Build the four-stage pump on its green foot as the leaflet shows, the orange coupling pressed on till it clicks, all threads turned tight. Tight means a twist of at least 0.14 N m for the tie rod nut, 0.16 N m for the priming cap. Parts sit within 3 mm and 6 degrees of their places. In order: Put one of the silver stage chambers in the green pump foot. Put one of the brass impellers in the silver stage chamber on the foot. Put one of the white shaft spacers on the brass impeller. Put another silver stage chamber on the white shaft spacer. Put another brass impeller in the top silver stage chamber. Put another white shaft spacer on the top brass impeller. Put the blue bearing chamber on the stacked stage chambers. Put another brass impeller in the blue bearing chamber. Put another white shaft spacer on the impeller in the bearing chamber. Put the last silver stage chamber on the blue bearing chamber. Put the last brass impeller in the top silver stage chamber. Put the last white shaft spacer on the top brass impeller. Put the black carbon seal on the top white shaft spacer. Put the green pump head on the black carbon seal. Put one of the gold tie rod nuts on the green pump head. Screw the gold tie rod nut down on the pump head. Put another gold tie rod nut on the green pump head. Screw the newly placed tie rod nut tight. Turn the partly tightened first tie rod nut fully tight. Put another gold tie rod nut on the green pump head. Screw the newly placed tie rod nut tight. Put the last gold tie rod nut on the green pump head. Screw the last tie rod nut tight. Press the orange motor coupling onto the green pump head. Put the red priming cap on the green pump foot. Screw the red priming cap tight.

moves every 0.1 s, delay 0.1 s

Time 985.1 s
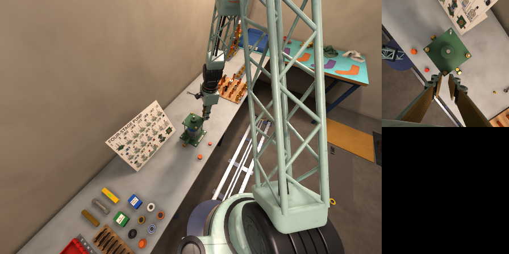C555 R526687401499600499478501598023e532491362 E498555

R485500487
R511500490
R532499500
R532500508
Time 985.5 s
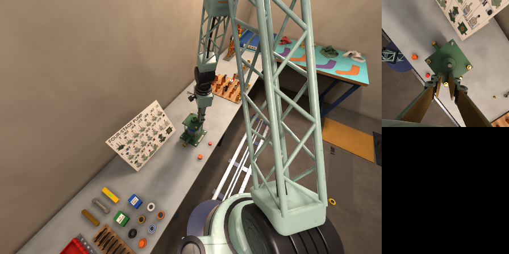C555 R524686398500600501478499598023e534489361 E498555

R516500513
R489500510
R468501501
R469500492
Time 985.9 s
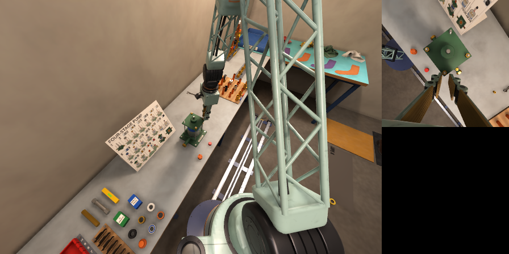C555 R526687401499600499478501598023e532491362 E498555

R485500487
R511500490
R532499500
R532500508
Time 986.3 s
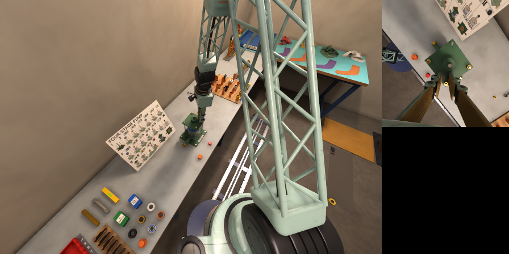C555 R527686398500600501478499598023e534489361 E498555

R515500513
R489501510
R468501501
R469500492
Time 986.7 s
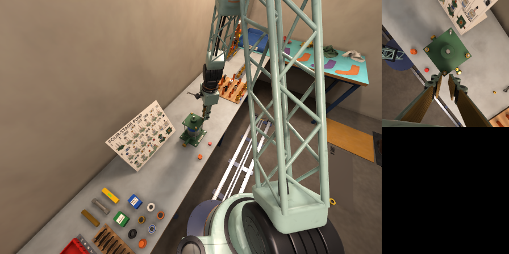C555 R527687401500600499478501598023e532491362 E498555

R484500487
R511500490
R532499499
R532500508
